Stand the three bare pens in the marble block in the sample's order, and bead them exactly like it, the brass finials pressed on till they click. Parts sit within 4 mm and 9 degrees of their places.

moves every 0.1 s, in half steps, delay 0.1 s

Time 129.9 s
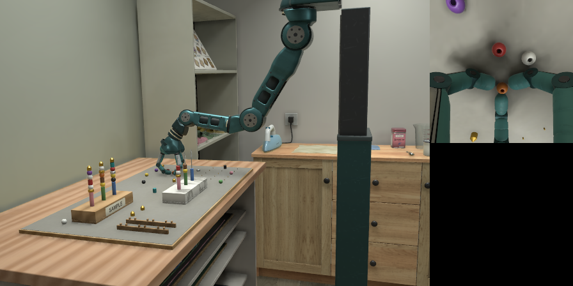C509 R454599665500600501600500501019t500483637i516509637m484509637e535542645

Rt500504500i495497500m505497500
Rt500504500m505497500
Rt500499500i499500500m501500500
Rt500501498i497498497m503498497
Rt500503496i494497495m505497495
Rt500505497i493496495m507496495
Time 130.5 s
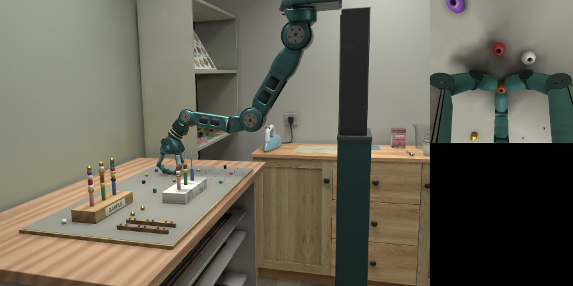C509 R455599665500600501600500501012t500485637i512507637m488507637e535542645

hold
Rt500504498m505497497
hold
hold
R500494500
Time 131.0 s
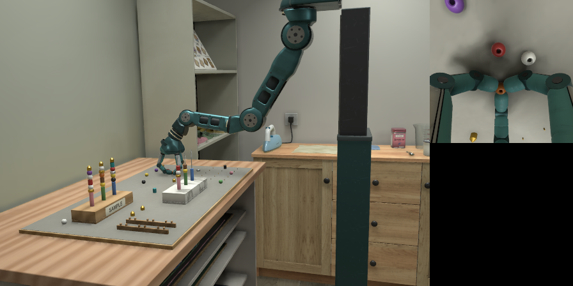C509 R455599665500600501600500501009t500486636i511506636m489506636e535542645

R502484498
R503470491500496500500
R505456481500490500500
R511444456500484500500
R516436430500478500500
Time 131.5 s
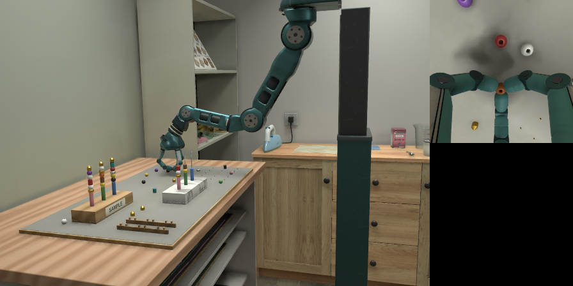C509 R455593663500600501600500505009t500486636i511506636m489506636e536542644

R520438415500474498500
R521442411500472498500
R521444409498472498500
R523446409498470498500
R524450406500470498500
